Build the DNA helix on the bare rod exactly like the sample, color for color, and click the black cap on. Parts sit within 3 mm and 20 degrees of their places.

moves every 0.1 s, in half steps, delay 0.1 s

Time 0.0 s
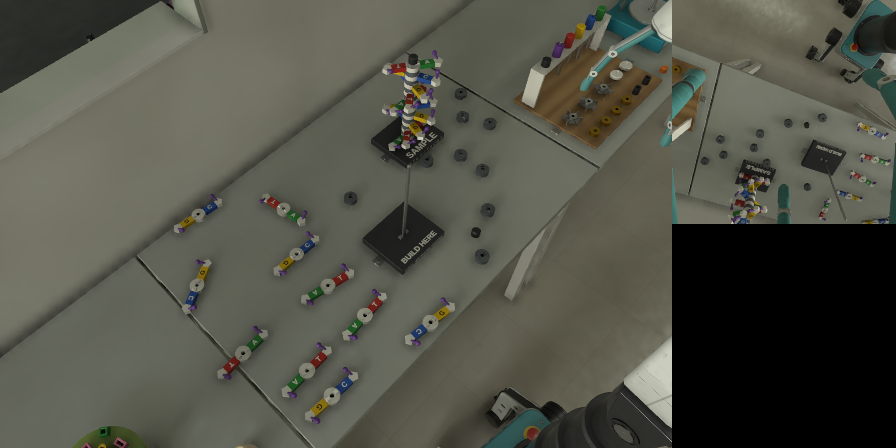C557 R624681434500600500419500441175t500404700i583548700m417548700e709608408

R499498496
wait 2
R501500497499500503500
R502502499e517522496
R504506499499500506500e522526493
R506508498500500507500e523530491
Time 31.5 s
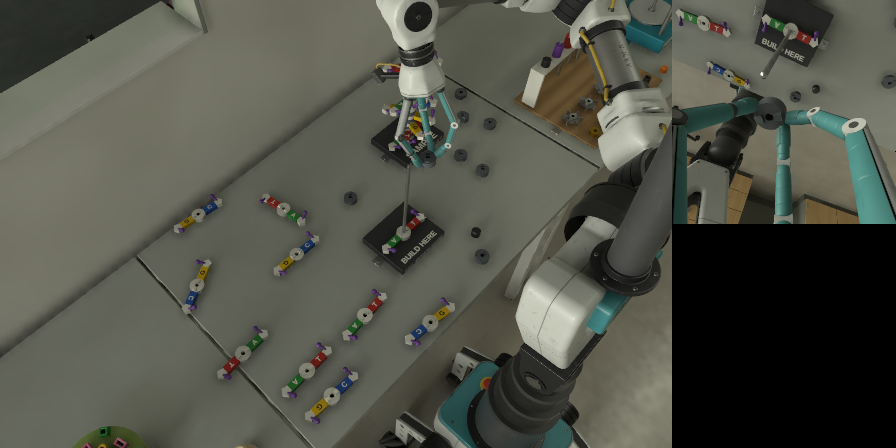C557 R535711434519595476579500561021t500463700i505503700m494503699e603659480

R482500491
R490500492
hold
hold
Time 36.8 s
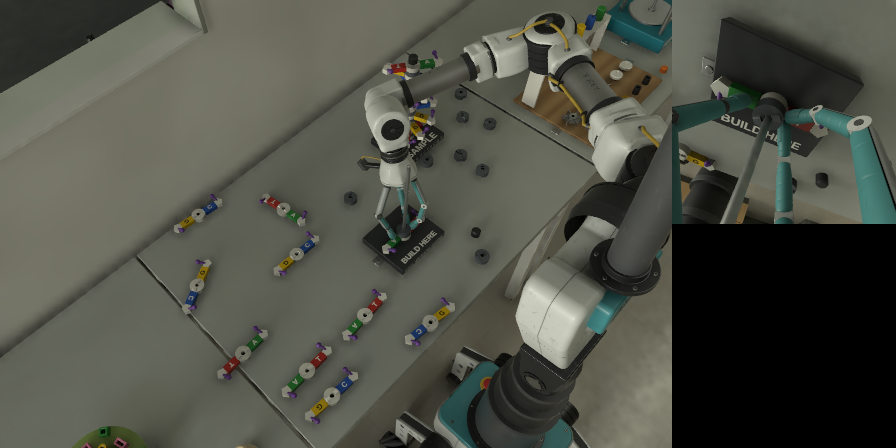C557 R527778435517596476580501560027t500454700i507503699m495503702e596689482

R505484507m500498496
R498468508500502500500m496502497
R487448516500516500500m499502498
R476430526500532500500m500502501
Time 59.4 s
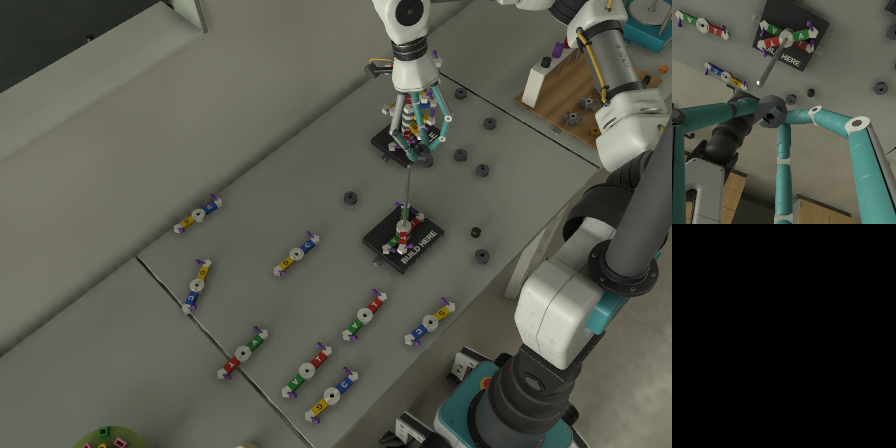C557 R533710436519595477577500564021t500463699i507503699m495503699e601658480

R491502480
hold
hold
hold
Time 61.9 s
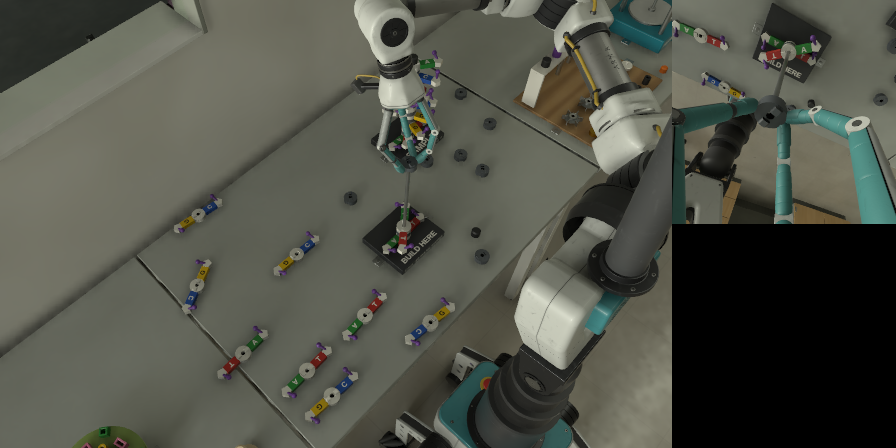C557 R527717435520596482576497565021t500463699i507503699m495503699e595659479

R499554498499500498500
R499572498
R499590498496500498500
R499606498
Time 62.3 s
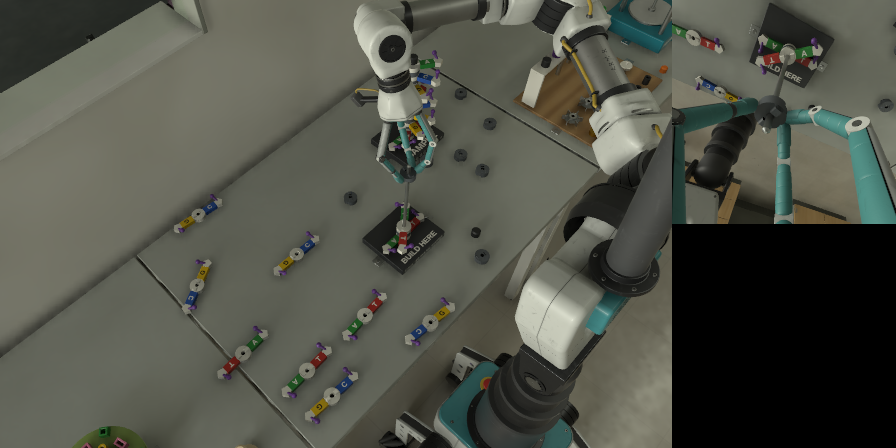C557 R527726435521596481576496565021t500463699i507503699m495503699e595662480

R499620498e502558511
R499626498499500498500e501558509
R501626497e500558507
R499620496e496558505
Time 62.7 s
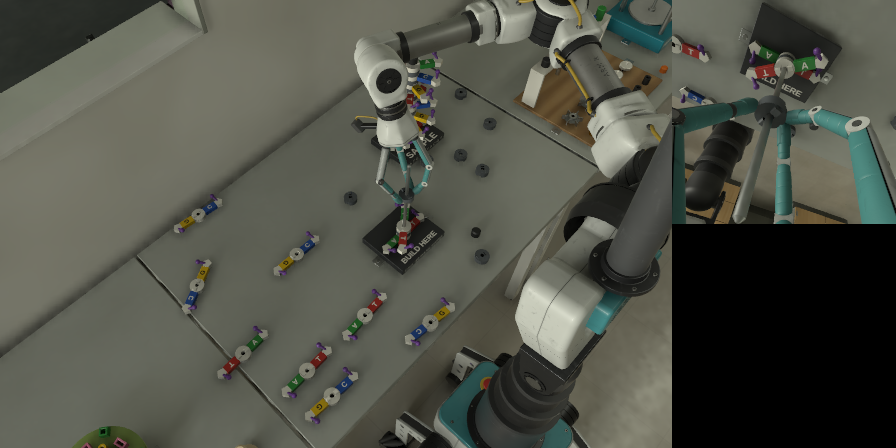C557 R527745435522595480576497565021t500463699i507503699m494503699e594671481

R501608497e501554504
R501592497e499546503
R501576497e501538502
R501558497
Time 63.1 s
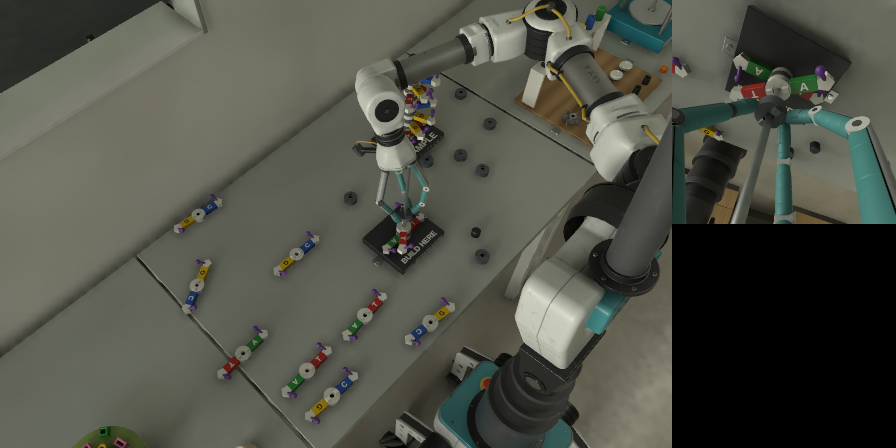C557 R527763435522595480576496565021t500463699i507503699m495503699e593680482

R501542497
R501530497
R501518497
R501510497
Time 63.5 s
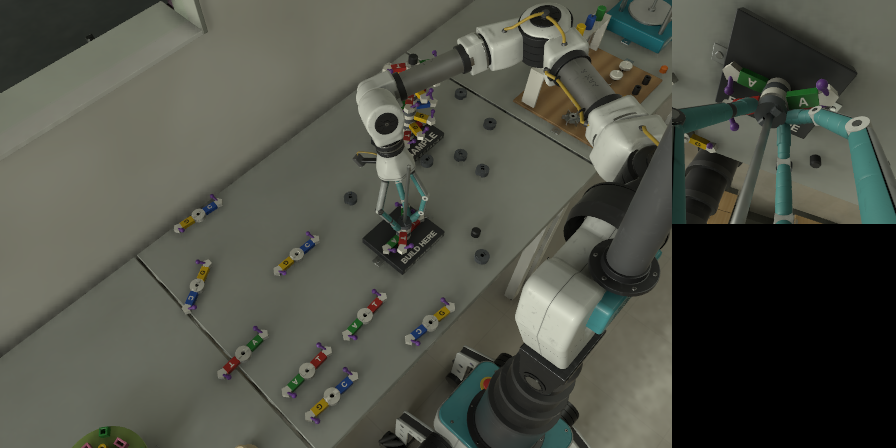C557 R527770435522595480576496565021t500463699i507503699m495503699e593684481

hold
hold
hold
Rt500485500i498500501m500501500
Rt500482500i497500502
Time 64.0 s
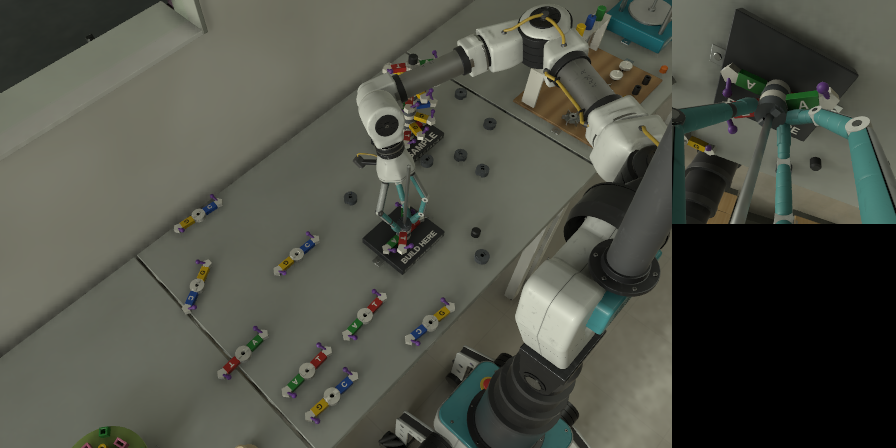C557 R527771435522595480576497565021t500463699i507503699m494503699e593685481

Rt500481500i497501502m500501501
Rt500499500i497500501
Rt500507500i498499499m501499500
Rt500509500i499498497
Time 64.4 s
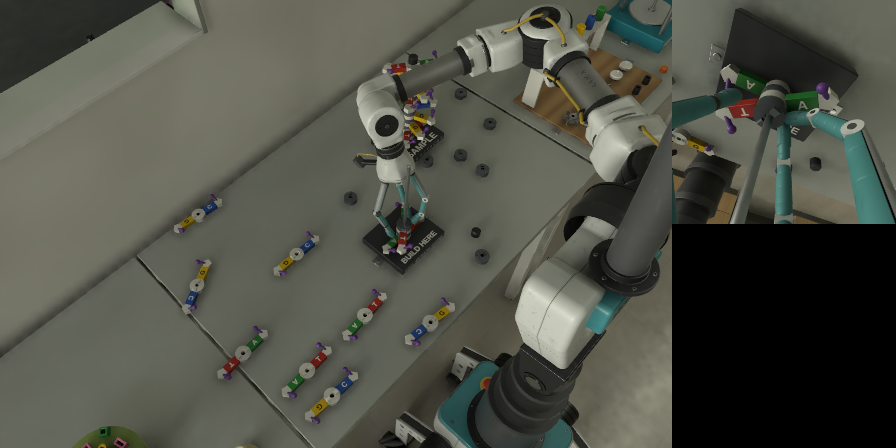C557 R527771435522595480576497565034t500444699i504504701m493504700e593685481

Rt500505500i503498497
Ri501499498
hold
Ri499499501
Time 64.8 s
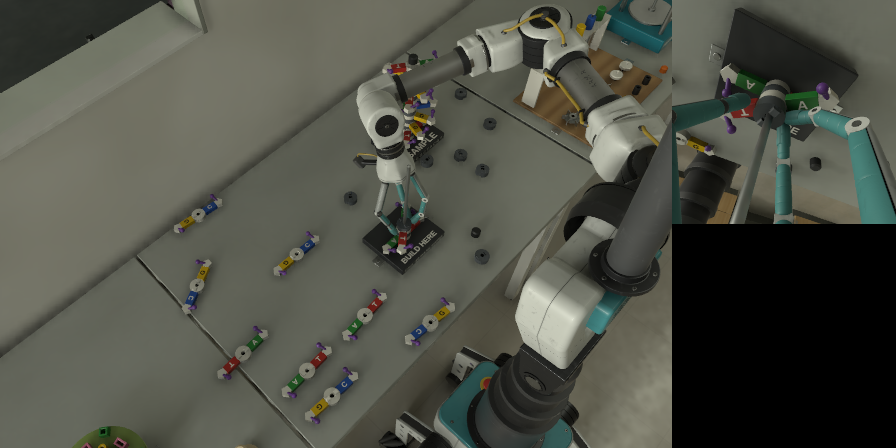C557 R527771435522595480576497565028t500454699i506503699m494503700e593685481

Ri499499502
Ri499499502
Rm501500499
Ri499499500m502500498
Ri499499498m501500499
R503496501i499499497
R505492504i499499496
R505482507i499499499
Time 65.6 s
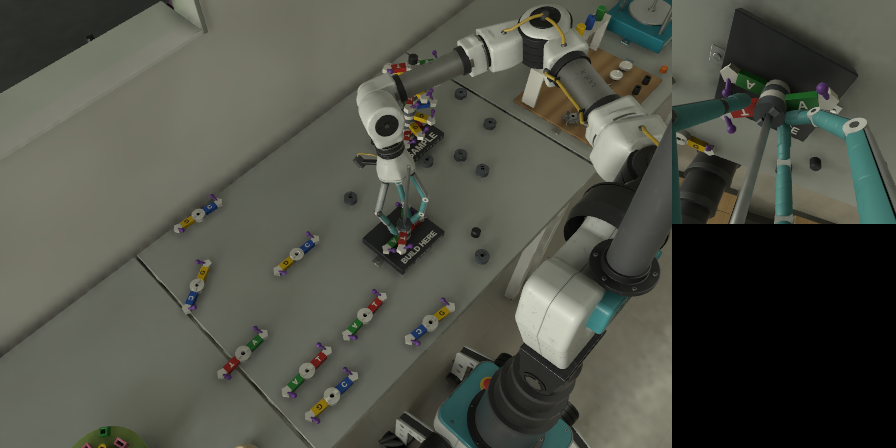C557 R527771435522595480576497565027t500454699i506503699m494504699e593685481

R500468510500502500500i500500501
R483446521500512500500
R465428534500524500500t500499500i500501501
R440426546501542502500
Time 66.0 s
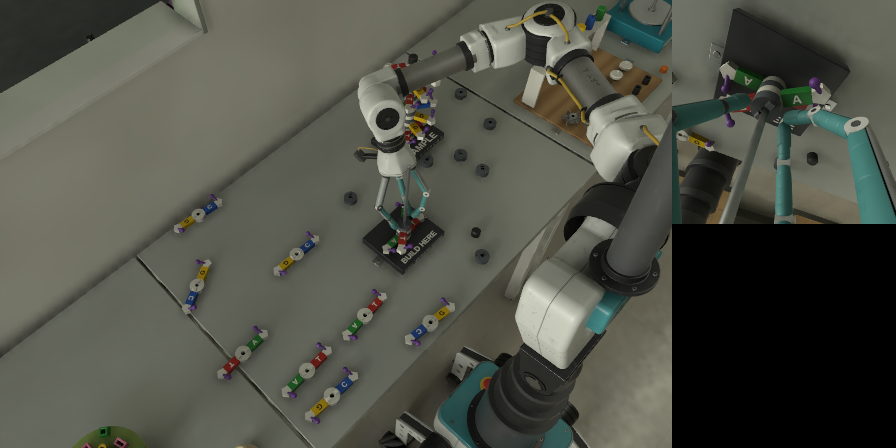C557 R527767437522595479577497564027t500454699i506503699m494504699e594683482

R421436552501556502500
R405452546499566503500e473482492
R397462534499570503500
R393468518502572503500
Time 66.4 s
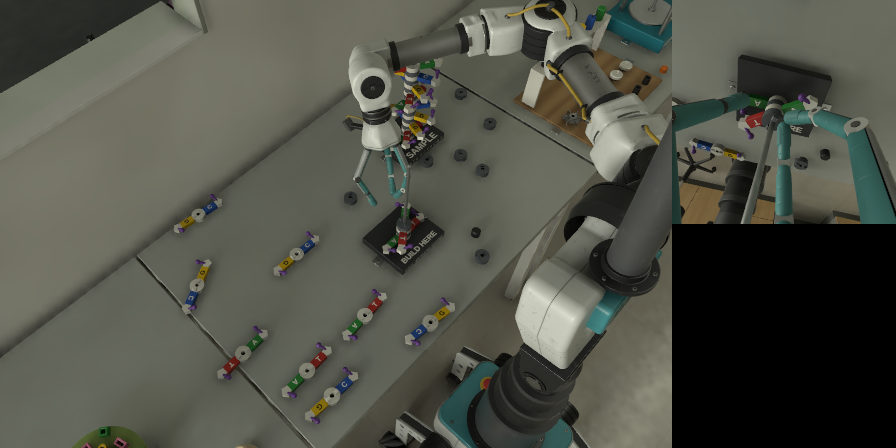C557 R516757445515596474591497541028t500453699i506503700m494504699e592679481

R392472501502572503500
R391480483502572503500
R391490465499572503500
R395506446499572503500
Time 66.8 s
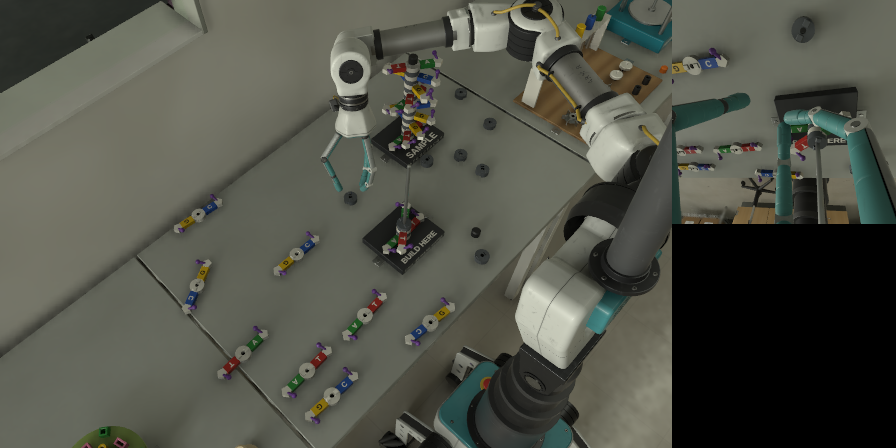C557 R498752446502596471600498502028t500453699i506503700m494504699e584677479

R398522429499572503500
R404542413501572502500
R408558405501572502500
R419574403499566503500
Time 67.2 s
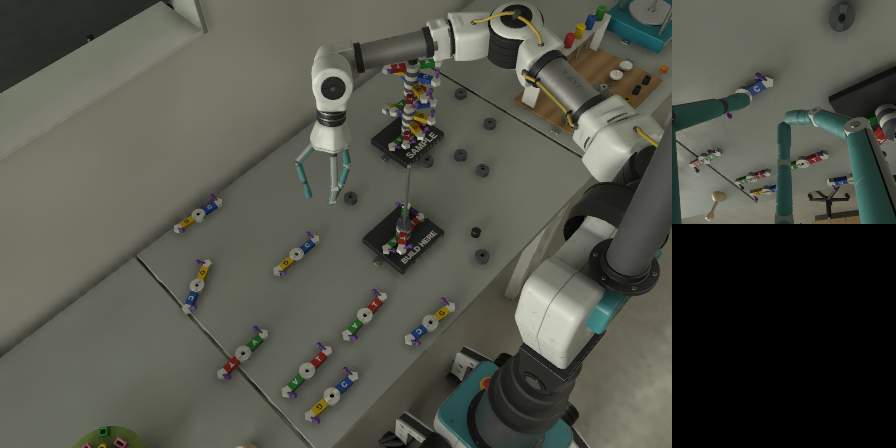C557 R480755437490596473593499463028t500453699i506503700m494504699e574678474

R431582409499558503500e439522464
R448580424499546503500
R464574444499534503500
R480558463499522503500
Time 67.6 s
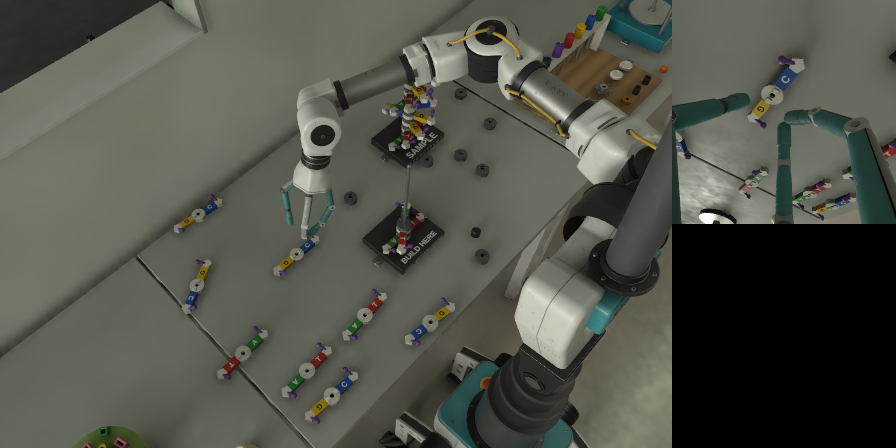C557 R467768423481596477576499435028t500453699i506503700m494504699e563681468

R489542481
R495526489
R498518494
hold
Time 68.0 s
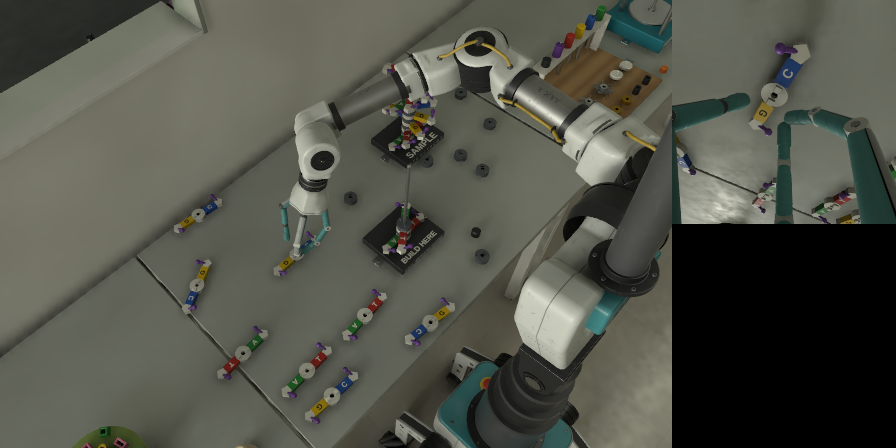C557 R464776419478595479569500428028t500453699i506503700m494504699e560684466

hold
hold
hold
R502504499500502500500
R500512500
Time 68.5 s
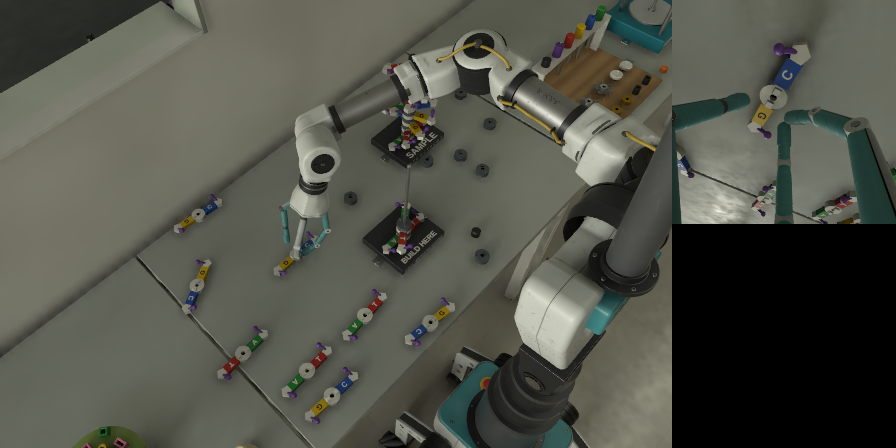C557 R464777418478595479569500428028t500453699i506503700m494504699e560685466

R500522500
R499528498
R501530497
R501528497
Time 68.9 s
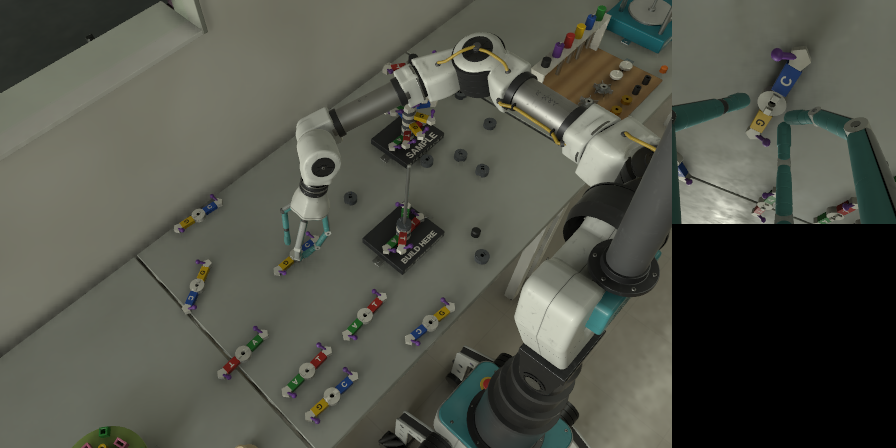C557 R464781419478595479568500427028t500453699i506503700m494504699e560687466

R501524497
R501518497
hold
hold
